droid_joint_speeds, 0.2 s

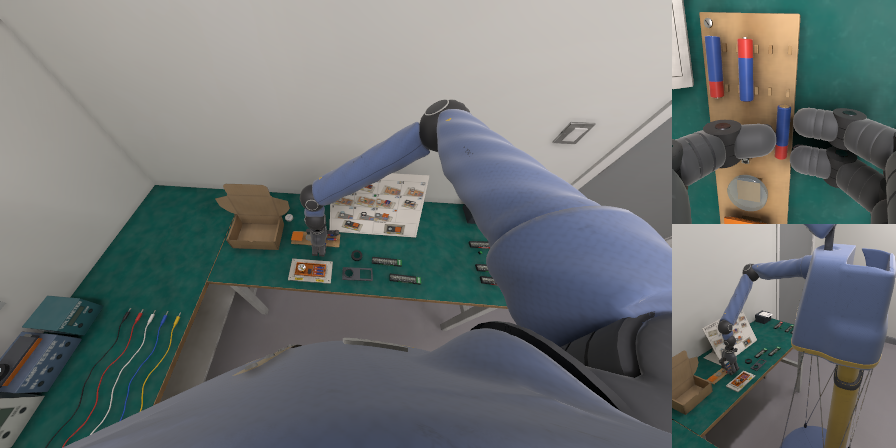R joints 80 12 -124 97 -56 -24 5, 659 15 13, 17 -4 -98, -97 19 -17, 11, tips 0 -17 158, 15 16 160, -15 16 160. Torso joints 890. Base. Head -5 55. Camera 130 -10 934, 57 -5 -82, -9 -100 0

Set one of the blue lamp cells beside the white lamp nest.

[0.00, 0.00, 0.00, 0.00, 0.00, 0.00, 0.00, 0.99, 0.000, 0.031, -0.001, 0.000, -0.026, 0.000, 0.000, -0.021, -0.001, 0.000, 0.000, 0.000, 0.00, 0.00, 0.00]
